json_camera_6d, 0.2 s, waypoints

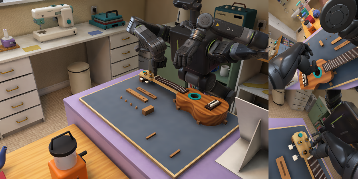R 118 -91 1331, 0 86 51, 24 -50 84, 2, tips 15 35 124, 16 58 125, 7 46 63, -10 43 56, -22 42 51. L 219 -98 1112, 0 86 51, 77 -33 55, 10, tips 17 -29 106, 17 -65 108, 6 -43 74, -10 -40 66, -21 -39 59. Base. Camera 686, -1 -86 -51
{"right": {"position": [0.118, -0.091, 1.331], "rotation": [-0.972, -0.120, 0.202, 0.235, -0.497, 0.835], "gripper": 0.002, "thumb": [0.015, 0.035, 0.124], "index": [0.016, 0.058, 0.125], "middle": [0.007, 0.046, 0.063], "ring": [-0.010, 0.043, 0.056], "little": [-0.022, 0.042, 0.051]}, "left": {"position": [0.219, -0.098, 1.112], "rotation": [-0.643, -0.388, 0.660, 0.765, -0.330, 0.553], "gripper": 0.010, "thumb": [0.017, -0.029, 0.106], "index": [0.017, -0.065, 0.108], "middle": [0.006, -0.043, 0.074], "ring": [-0.010, -0.040, 0.066], "little": [-0.021, -0.039, 0.059]}, "base": [0.000, 0.000, 0.000]}

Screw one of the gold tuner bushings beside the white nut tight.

{"right": {"position": [0.118, -0.090, 1.331], "rotation": [-0.947, -0.158, 0.280, 0.321, -0.487, 0.812], "gripper": 0.000, "thumb": [0.016, 0.037, 0.124], "index": [0.016, 0.057, 0.125], "middle": [0.007, 0.045, 0.063], "ring": [-0.011, 0.042, 0.057], "little": [-0.022, 0.042, 0.051]}, "left": {"position": [0.219, -0.098, 1.112], "rotation": [-0.633, -0.390, 0.669, 0.774, -0.326, 0.542], "gripper": 0.011, "thumb": [0.017, -0.029, 0.106], "index": [0.017, -0.065, 0.108], "middle": [0.006, -0.044, 0.074], "ring": [-0.010, -0.040, 0.066], "little": [-0.022, -0.039, 0.059]}, "base": [0.000, 0.000, 0.000]}
